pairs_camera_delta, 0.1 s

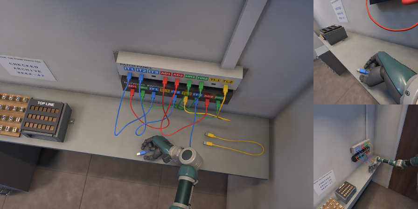R -48 195 1231, -68 46 57, -30 -88 36, 14, tips 16 26 125, 15 67 125, 6 43 74, -10 40 66, -21 39 59. Base. Camera 2076, 0 -38 -93

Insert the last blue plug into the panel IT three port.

position x=+0 y=+0 z=+2 rotation rx=+0.0 ry=+0.1 rz=-0.1 grip=-2 thumb thumb_x=-1 thumb_y=+3 thumb_z=+0 index index_x=+0 index_y=-2 index_z=+0 middle middle_x=+0 middle_y=+0 middle_z=-1 ring ring_x=+0 ring_y=+0 ring_z=+0 little little_x=+1 little_y=+0 little_z=+0 | base forward=+0 left=+0 turn_left=+0.0
